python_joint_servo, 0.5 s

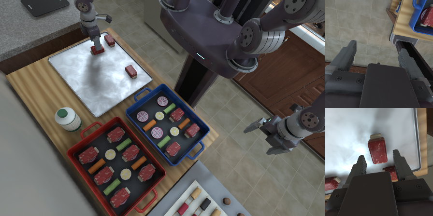R joints 37 28 62 67 1 23 -25, 356 -408 66, -1 1 -100, -21 -98 -1, 60. L joints 59 17 15 124 0 23 -58, 217 444 231, 0 0 -100, 1 -100 0, 94. Torso joints 861. Base. Camera 638 256 774, -38 -21 -90, -72 67 15
right.servo_j([0.641, 0.496, 1.090, 1.162, 0.012, 0.405, -0.443])
right.gripper.move(0.060)
left.servo_j([1.024, 0.305, 0.264, 2.172, -0.004, 0.403, -1.009])
left.gripper.move(0.094)
torso.move(0.861)
base.move(0.000, 0.000, 0.000)

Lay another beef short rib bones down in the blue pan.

right.servo_j([0.640, 0.505, 1.094, 1.158, 0.002, 0.390, -0.433])
left.servo_j([1.024, 0.304, 0.264, 2.173, -0.005, 0.402, -1.007])
